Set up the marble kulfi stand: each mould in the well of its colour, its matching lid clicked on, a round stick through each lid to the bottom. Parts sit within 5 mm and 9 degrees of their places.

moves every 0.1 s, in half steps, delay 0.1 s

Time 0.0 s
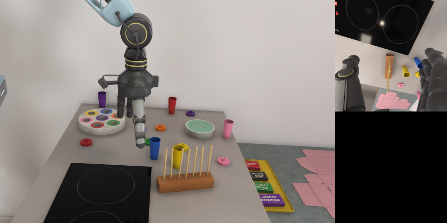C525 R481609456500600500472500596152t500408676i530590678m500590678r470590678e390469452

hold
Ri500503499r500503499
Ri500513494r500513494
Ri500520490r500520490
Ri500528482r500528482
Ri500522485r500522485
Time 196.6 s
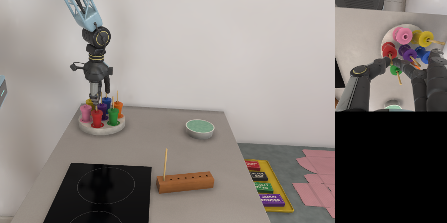C525 R432633551495599510499490600001t500487675i530602674m500512677r470595675e393471491

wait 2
Rt500503499i500503498m500495498
R500498500t500501500i500501500m500499500
Rt500499500m500501500
hold
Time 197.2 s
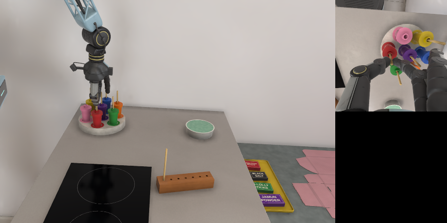C525 R432633552496599510499490600003t500487676i530601674m500513678r470595675e393471491

Rt500499500m500501500
Rt500498500r500502499
R499496498t500493500i500505497m500505500r500507497
R499490498t500490500i500513491m500509500r500515492
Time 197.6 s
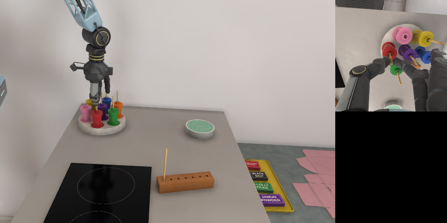C525 R432633551496599510499490600007t500484676i530603673m500515678r470597675e393471491

R500476500t500491500i500515489r500521487
R501462497i500510493r500519488
R515456482i500511491r500515490
R532458462t500498500i500509493r500508494
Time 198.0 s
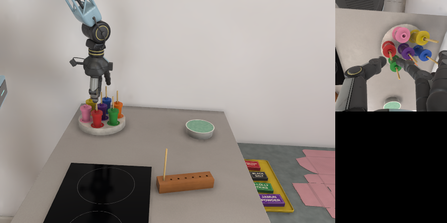C525 R433625550496599510499490600023t500476676i530618663m500523678r470621661e388468487

R550472442499500498500r500504497
R561486430r500502498
R564494425i500502498
R566498424
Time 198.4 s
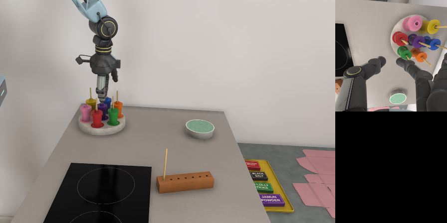C525 R445621536497599510499490600025t500475676i530624658m500523678r470624658e388467480

R563500423i500501499
R564502425
R564502425
R566502424
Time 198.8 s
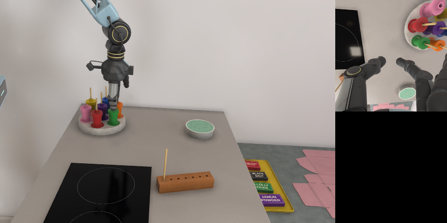C525 R459621519497599510499490600025t500475676i530624657m500523678r470625657e393469472

R563502423497500497500
R564502425
R564502425
R563502423
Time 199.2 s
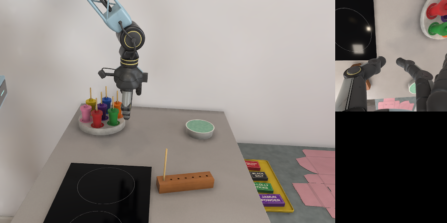C525 R473622502498600509499491600025t500475676i530625657m500523678r470625657e399472465

R566502424
R564502427
R564502425
R563502423499502496500
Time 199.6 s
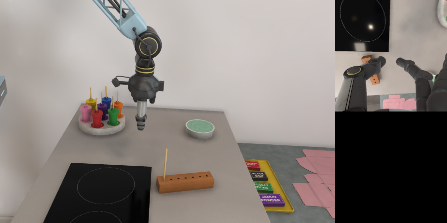C525 R488622485497600509499491600025t500475676i530625657m500523678r470625657e406477458

R564502425
R563502427
R558504433
R549508442
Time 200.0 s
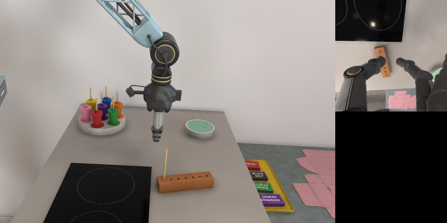C525 R501623469499600509499491600025t500475676i530625657m500523678r470625657e412483450

R533510460
R520510477
R509506489
hold
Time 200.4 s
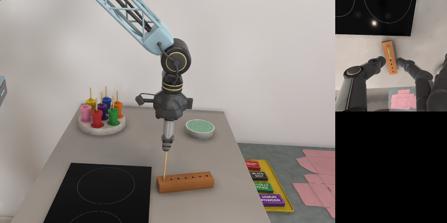C525 R507625463499600509499491600025t500475676i530625657m500523678r470625657e416486447

hold
hold
R501518502t500502500m500498500
R501534504t500505500m500495500
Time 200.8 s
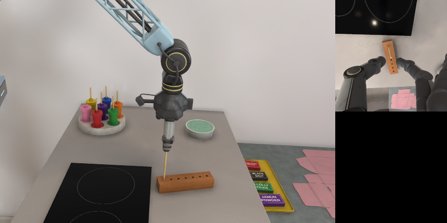C525 R507626463499600508499492600024t500475676i530625657m500523678r470625657e416487447

R501538502
R500530500t500505500m500495500
R498522501t500505500m500495500
R500516500t500505500m500495500
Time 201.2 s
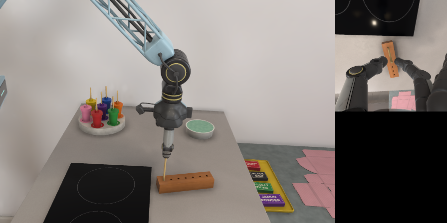C525 R507633463499600508499492600013t500480676i530625657m500517678r470625657e420490447

R500510500t500505500m500495500
Rt500505500m500495500
Rt500505500m500495500
Rt500505500m500495500
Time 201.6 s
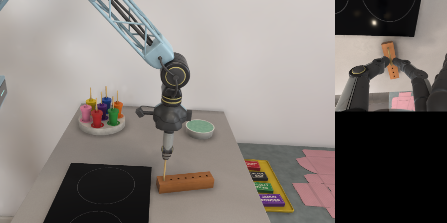C525 R507634463499600508499492600003t500485676i530625657m500512679r470625657e420491447

R500498500t500502499m500496498
R500490500t500504498i500496504m500492496r500496504
R500478500t500506497i500493506m500488494r500493506
R500464500t500507497i500493506r500493506
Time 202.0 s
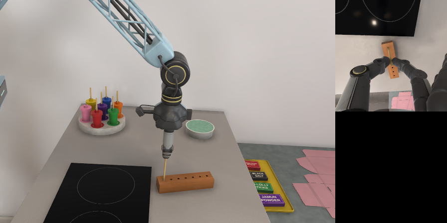C525 R507632463499600508499492600001t500486676i530622660m500511678r470622660e419489447

R497452503t500508497i500492506m500488495r500492506
R488438514i500492506r500492506
R472430530i500492506r500492506
R453438551i500492505r500492505
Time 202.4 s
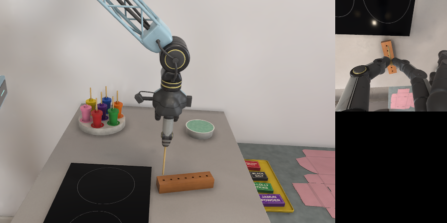C525 R504619466500600508499492600001t500487676i530612667m500511678r470612667e411482449

R441452565i500492505r500492505
R434464574i500493504r500493505
R430472577502500499500i500492504r500492504
R430476577r500495503
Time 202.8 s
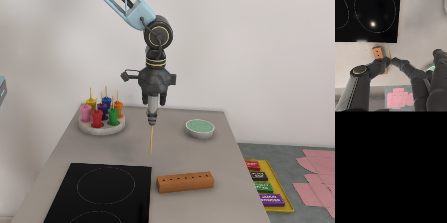C525 R490611482500600508499492600001t500487676i530603672m500511678r470604673e399473457

R430478575i500494503r500500499
R430480577i500494503r500498501
R430478577
R430478577r500495502
